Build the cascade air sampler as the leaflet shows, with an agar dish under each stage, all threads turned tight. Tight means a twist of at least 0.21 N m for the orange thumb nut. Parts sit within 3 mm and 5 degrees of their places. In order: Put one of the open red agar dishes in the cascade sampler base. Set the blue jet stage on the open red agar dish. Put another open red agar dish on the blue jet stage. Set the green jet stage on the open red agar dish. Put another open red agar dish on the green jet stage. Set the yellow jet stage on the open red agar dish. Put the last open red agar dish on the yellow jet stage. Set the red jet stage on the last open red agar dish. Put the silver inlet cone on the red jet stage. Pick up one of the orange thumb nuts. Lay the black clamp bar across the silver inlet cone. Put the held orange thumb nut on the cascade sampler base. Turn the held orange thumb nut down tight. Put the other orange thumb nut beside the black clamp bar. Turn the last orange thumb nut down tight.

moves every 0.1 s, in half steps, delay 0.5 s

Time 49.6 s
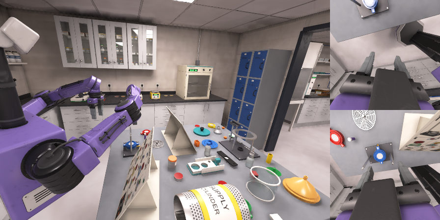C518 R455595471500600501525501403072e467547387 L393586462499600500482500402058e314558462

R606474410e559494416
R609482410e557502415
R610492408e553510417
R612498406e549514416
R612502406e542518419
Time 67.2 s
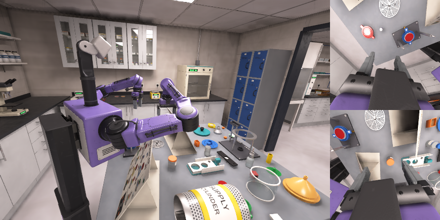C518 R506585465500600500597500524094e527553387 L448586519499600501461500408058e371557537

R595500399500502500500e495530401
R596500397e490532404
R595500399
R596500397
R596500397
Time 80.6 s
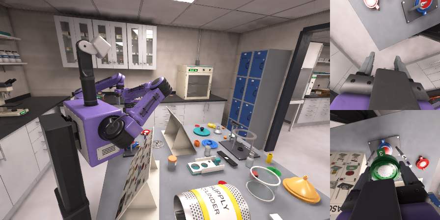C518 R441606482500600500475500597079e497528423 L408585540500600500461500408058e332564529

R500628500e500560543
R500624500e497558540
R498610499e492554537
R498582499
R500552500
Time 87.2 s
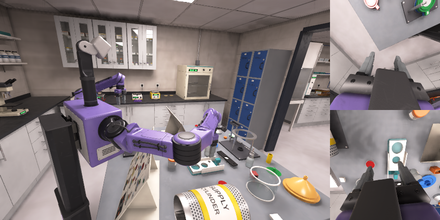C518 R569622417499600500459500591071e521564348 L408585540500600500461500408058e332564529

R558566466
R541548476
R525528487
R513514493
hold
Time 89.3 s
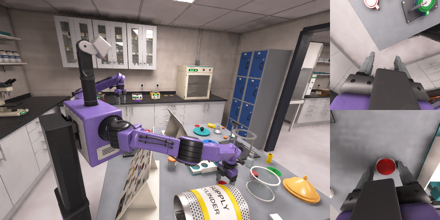C518 R590659402500600500456500590071e526572358 L408585540500600500461500408058e332564529

R498482499
R497452500500500500496
R491420506
R476398512
R456392522
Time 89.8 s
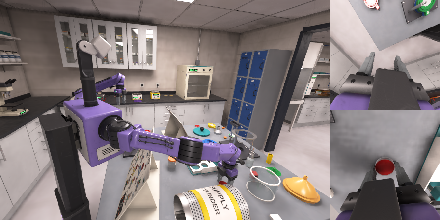C518 R590659402500600500456500590055e526572358 L408585540500600500461500408058e332564529

R435394533500502500500
R420400542499504502500
R414404547
R411404548499504502500
R410404549499504502500
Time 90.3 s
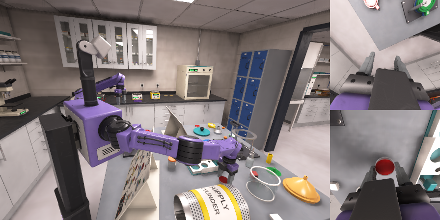C518 R588646403501600500456500590055e523568352 L409585540500600500461500408058e332564529

R410404549
R410404549500504503500
R411406548500504503500e502484507
R410406549500504503500e506482515
R410406549499504502500
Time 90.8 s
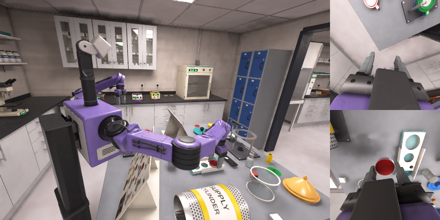C518 R572625412501600500458500591055e520566345 L409585540500600500461500408058e332564529

R408406548499504502500
R407410550499504502500
R404416550499504502500
R402426553499504502500
R398438555
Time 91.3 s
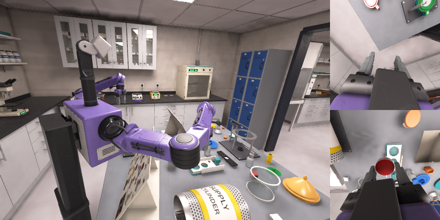C518 R553605422501600500461500592055e520563346 L408585540500600500461500408058e332564529

R392452559500504503500
R388464561
R383476561502504501500
R382486563500504500500e499448564
R377494565500504500500e498450572
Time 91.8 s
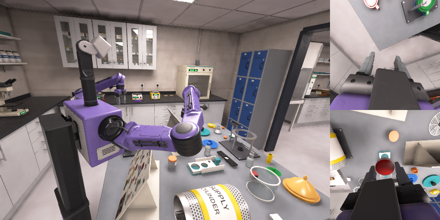C518 R533587432501600500464501593055e521553353 L408585540500600500461500408058e332564529

R376498567500504503500
R375500568500504503500
R376502567500504503500
R375508565502504501500
R379514563502504501500e474462596
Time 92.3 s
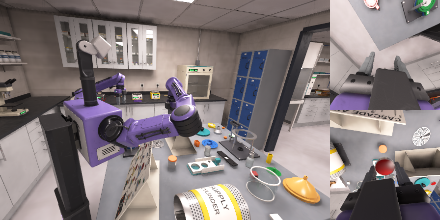C518 R510581444501600500466501594055e521541365 L408585540500600500461500408058e332564529

R382524563
R386534561500504503500
R388546561500504503500
R391556558e461492604
R392566556502504501500e460502605
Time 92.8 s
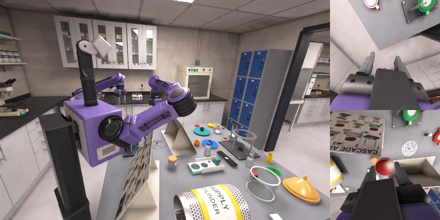C518 R484582458501600499469501595055e516530383 L408585540500600500461500408058e332564529

R396576554503504502500
R404576550503504502500
R416568544502504501500
R432554536
R451540525
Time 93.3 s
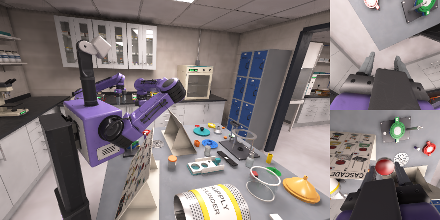C518 R461590470501600499472502596055e508526405 L408585540500600500461500408058e332564529

R468526516
hold
hold
hold
R498500499
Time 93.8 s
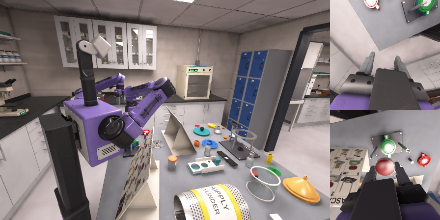C518 R443604480501600499474501597055e498528422 L408585540500600500461500408058e332564529

hold
hold
hold
hold
R503516502
R506538505e509524512
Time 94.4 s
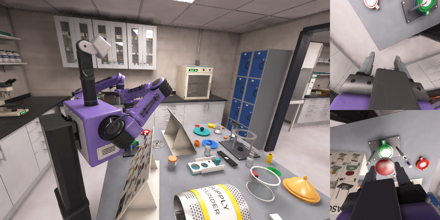C518 R441606481501600500474500597055e497529424 L408585540500600500461500408058e332564529

R506570505e511538521
R505596504
R503610502
R502614501502500501500
R500602500e501548531
R498586499e502544527
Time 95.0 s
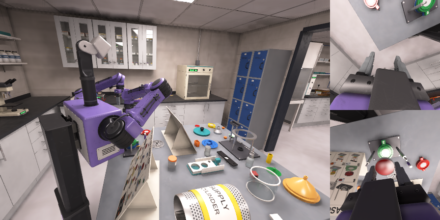C518 R441610482501600500474501597055e498532426 L408585540500600500461500408058e332564529

R498560499e501532518
R500538500e499520512
R501522498e501514506
R500514500e499508504
hold
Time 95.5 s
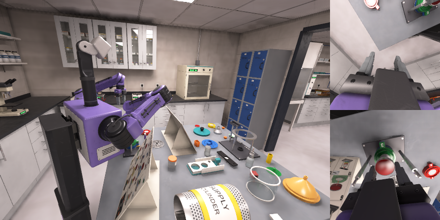C518 R441632482500600499474501597055e498542433 L408585540500600500461500408058e332564529

R500504500
hold
hold
R501502498500500500510
R501502498500500500508
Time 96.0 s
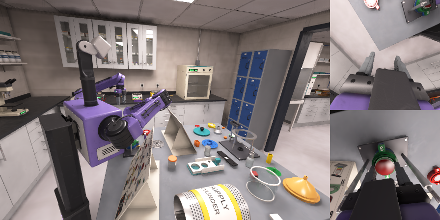C518 R441639482500600500474500597055e498545435 L408585540500600500461500408058e332564529

hold
hold
R500482500
R500452500
R500414500
R500386500e502446464
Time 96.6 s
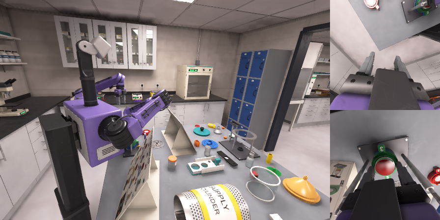C518 R441640482500600500474500597063e498545434 L408585540500600500461500408058e332564529

R501370498e504444458
R505368494e504446455
R518380486498510499500e507446448
R537402475498530499500
R556426460498548499531
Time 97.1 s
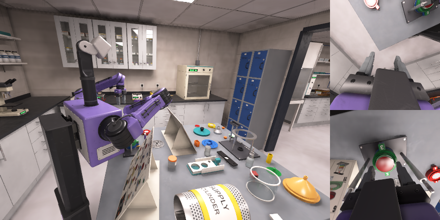C518 R442631482500600500475500597063e498539431 L408585540500600500461500408058e332564529

R573444447499562502500
R583456440499568502500
R590460438500572500500e528468393
R591462436498572499500e524476393
R590462438498572499500
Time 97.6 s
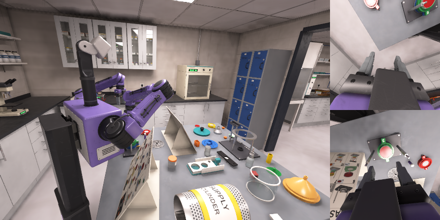C518 R445606480501600500483500599067e501527419 L408585540500600500461500408058e332564529

R588464437497572500500
R588464437498572499500
R590464435498574499500
R590462435498574499500e502502398
R586464440499568502500e508516408
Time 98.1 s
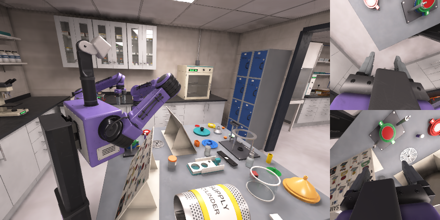C518 R463597468500600501532499595094e507521396 L409585540500600500461500408058e332564529

R577468445497562500500e518530423
R559478459498546499500e518532446
R535488477498528499500
hold
hold
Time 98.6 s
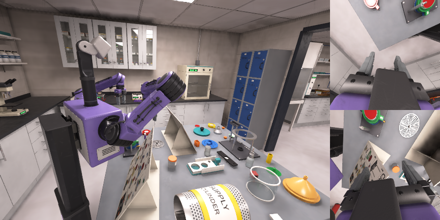C518 R481589455500600501575500566094e508520374 L408585540500600500461500408058e332564529

hold
hold
hold
B495500505
B486500514
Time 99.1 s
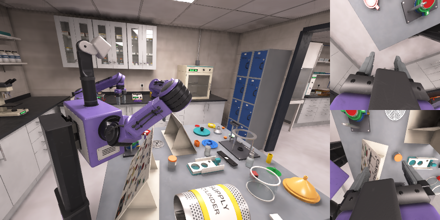C518 R491585448500600501589500545094e510524367 L409585540500600500461500408058e332564529

B474499526
R491496496 L489496494 B464499537
L488496493 B455498546
B447497553
B440497561
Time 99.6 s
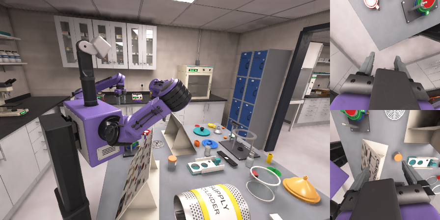C518 R490586449500600500589500545094e509524367 L407586539500600500461500408058e329564526

L500498497 B434496565
R500498497 L498498496 B430496570
B428495573
B428495572
B429495571
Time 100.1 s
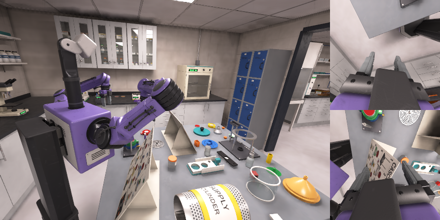C518 R469585445500600500581500559094e500524368 L373585522500600500476500403058e296564494

R503502500 B432496566
B437496562
B444497556
B451497549
B460498540
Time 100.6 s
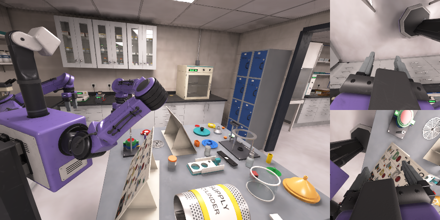C518 R436585432500600500564500577094e486524365 L324585482500600500501500400058e256564435

R504502505 L504502505 B470498530
L505502506 B481499518
R505502506 L507502508 B491499508
R505502506 B501499504
B509499506
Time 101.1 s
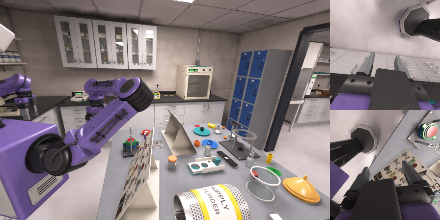C518 R413585415500600500547500588094e476524361 L293585442500600500522500402058e237564385

R502502504 B516499512
B523500518
B530500523
B537500527
B543501530
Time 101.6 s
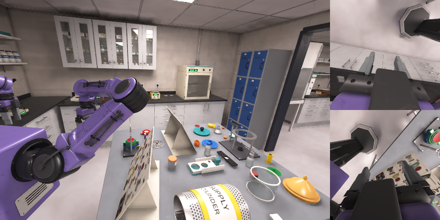C518 R409585411500600500543500590094e475524361 L288585432500600500526500403058e235564378

B549501534
B555502536
R498500503 B560502538
B564503542
B567503543
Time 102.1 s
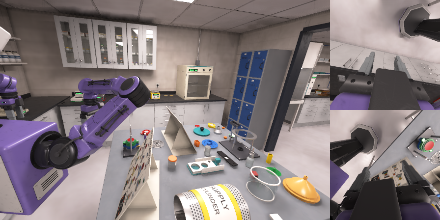C518 R405585428500600500538500593094e474524384 L283585443500600500531500405058e233564386

L497500500 B571504544
B574504544
B576504545
B577504545
R497500500 B578504545
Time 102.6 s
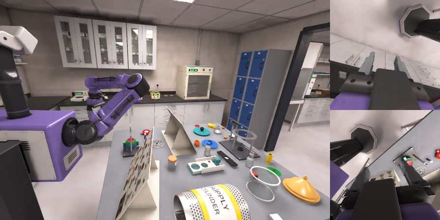C518 R393585463500600500526500597094e466524429 L271585462500600500543500410058e227564399

B578504544
B577504543
B575504543
B573504541
B571503539
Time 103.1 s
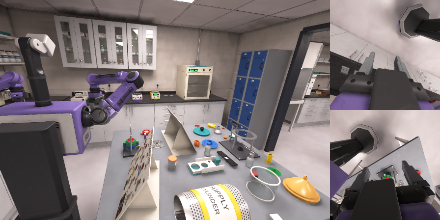C518 R372585505500600500510500600094e449524483 L250585484500600500557500418058e218564415

B568503537
B564503536
B559503534
B554502529
B548502525
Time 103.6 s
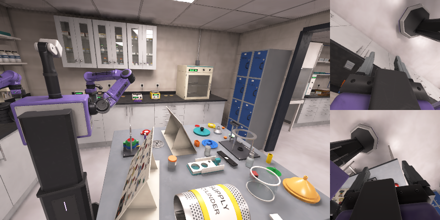C518 R343585543500600500494500600094e423524533 L227585503500600500569500428058e206564430

B542502523
L503498500 B536501520
B530501515
R504498498 B523501511
B516501509
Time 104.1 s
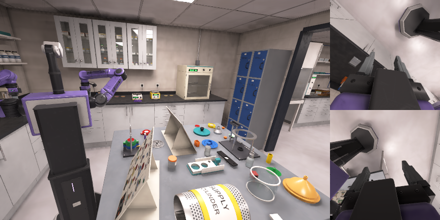C518 R317585570500600500482500598094e399524568 L206585516500600500577500437058e195564440

R505498496 B508501504
B504501501
B504501496
B508501491
B513501483
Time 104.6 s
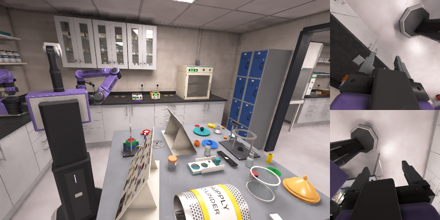C518 R302586582500600500476500597094e386524584 L195585522500600500581500442058e190564445

B519500475
L500502507 B524500467
B529500459
L502500504 B534499453
R502500501 B538498444
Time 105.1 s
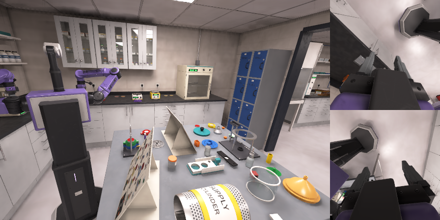C518 R302585584500600500477500597094e386524586 L194585525500600500581500441058e187564450

R502502504 B542498439
R502502504 B546497436
L502500504 B550496432
L502500504500502500500 B554496427
B557495425
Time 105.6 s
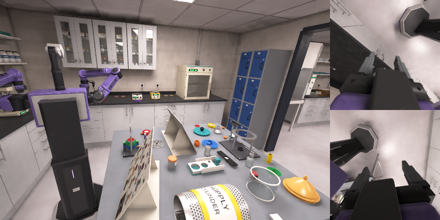C518 R305585598500600500488500599094e390524590 L192585551500600500574500432058e175564480

B560495421
B563494418
B566494417
R504500501500502500500 B568493415
B569493414
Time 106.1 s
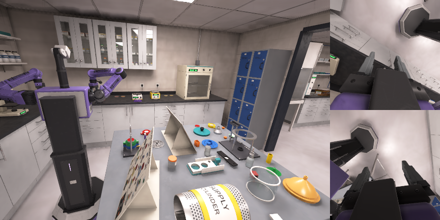C518 R318585620500600500510500600094e399524594 L197585599500600500557500418058e165564536

B571493413
B572493414
B573493412
B573493412
B574493412
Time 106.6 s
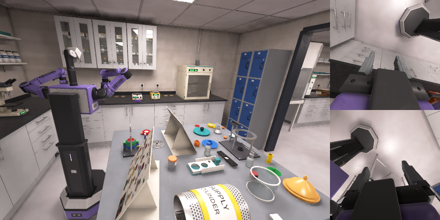C518 R342585644500600500539500592094e412524595 L220585660500600500529500404058e172564610

B573493412
B573493412
B572493413
B571493415
B569493416
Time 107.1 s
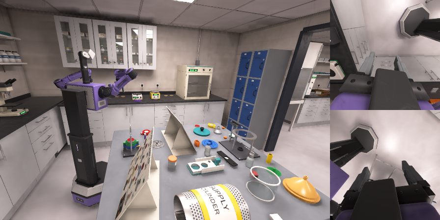C518 R375585662500600500566500575094e426524593 L265585716500600500498500400058e203564684

B567493419
L501498496 B565494423
B562494428
R500500497 B559495432
B556495435
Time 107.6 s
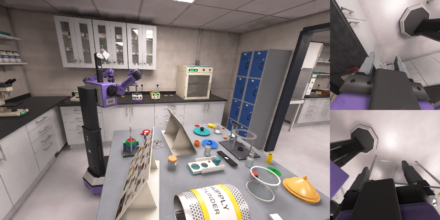C518 R412585669500600500587500550094e439524587 L325585755500600500466500406058e255564743

B553496441
B550497445
B546497451
L496498499 B542498454
B537498460
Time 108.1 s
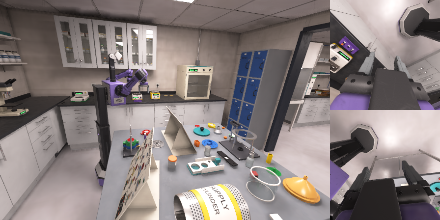C518 R445585664500600500597500523094e447524579 L386585771500600500441500419058e314564780

R496498499500498500500 B533499466
B529499471
R497498500 B524499477
L497500500 B519500482
R499500502 L494500501500498500500 B514500487
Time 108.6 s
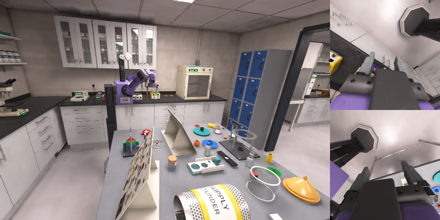C518 R469586654500600500600500502094e452524571 L432585772500600500425500434058e362564795

B510500491
B505500494
B504500497
B510500496
B520500495
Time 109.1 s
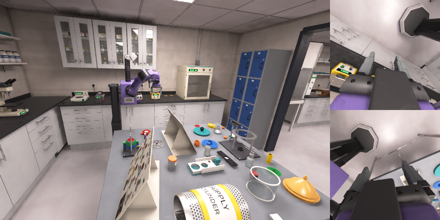C518 R480585648500600500600500493094e455524568 L456585769500600500419500442058e386564799

B530500497
B540500500
B548500499
B556500498
B562500497
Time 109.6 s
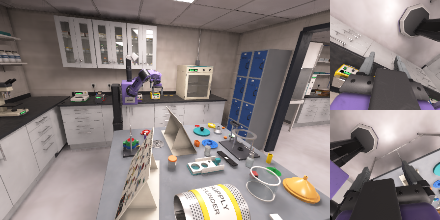C518 R482585648500600500600500491094e458524568 L461585769501600500418500443058e394564800

B567501495
B570501494
B573500492
B574500490
B573500491
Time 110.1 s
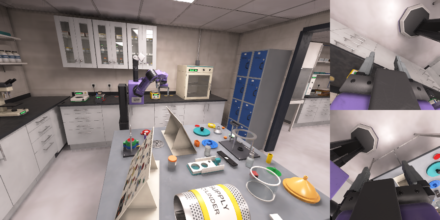C518 R506585651500600500599500488094e481524573 L487585773500600500417500445058e421564806

B570500492
B567500490
B562500491
L498498499 B555500492
B548500493
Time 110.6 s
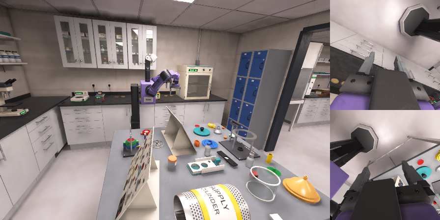C518 R541585656500600500599500486094e514524579 L526585778500600500415500447058e461564814

B540500494
B531501495
B520501496
B510501497
B503501491
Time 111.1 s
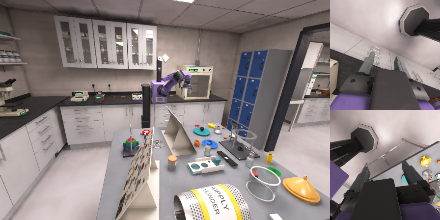C518 R572586660500600500598500483094e541524583 L560586782500600500414500450058e495564819

B500501479
L497498498 B499501462
R501500496 B499501447
L506500495 B500501436
L504500495 B500501429
